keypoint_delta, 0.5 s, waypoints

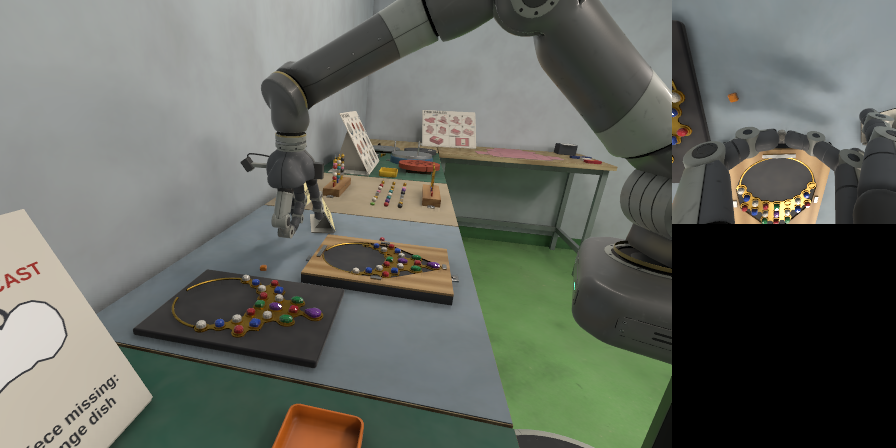R -80 273 733, 1 100 8, 21 -8 97, 6, tips 0 -18 158, 30 105 171, 0 11 160, -30 105 171. Base. Camera 1134, 2 33 94, 100 -5 0

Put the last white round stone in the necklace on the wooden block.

R572442518505500505511501491t500503499i500496502m500496497r500497502 B500500500
